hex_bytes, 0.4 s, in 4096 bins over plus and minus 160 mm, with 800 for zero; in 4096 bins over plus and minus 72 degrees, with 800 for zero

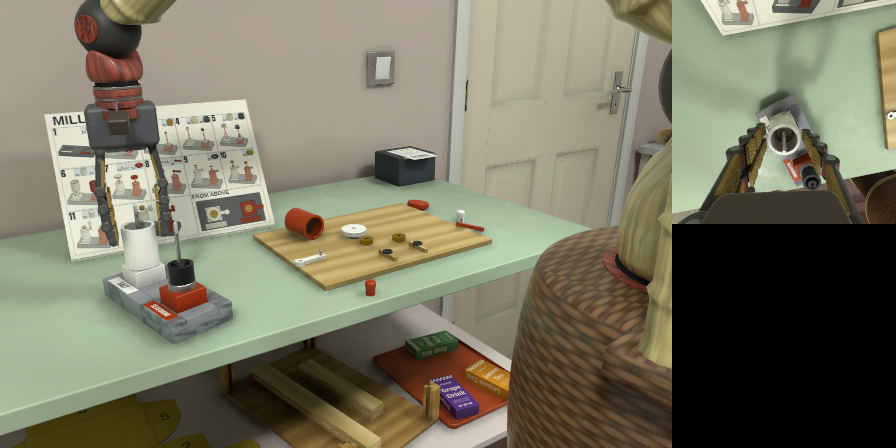R -299 277 794, 0 100 0, 94 -1 34, 57. Camera 1253, -1 33 94, 100 2 0

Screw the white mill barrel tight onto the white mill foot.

8058038078038042A6908
